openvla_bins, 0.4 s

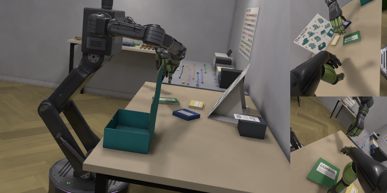R 128 -100 1956, -14 95 28, -12 -30 95, 96, tips 15 -24 115, 21 118 117, 4 119 118, -12 119 114, -28 116 94. L 98 -182 2218, -11 96 26, -59 -28 76, 24, tips 15 -27 124, 21 -67 126, 3 -67 126, -13 -67 122, -28 -70 109. Base. Camera 1293, 11 -96 -26

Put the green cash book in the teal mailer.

126 145 133 128 128 128 255 128 128 128 128 128 128 128 128 128 128 128 128 128 128 128 128 128 128 128 128 128 66 128 128 128 128 128 128 128 128 128 128 128 128 128 128 128 128 128 128
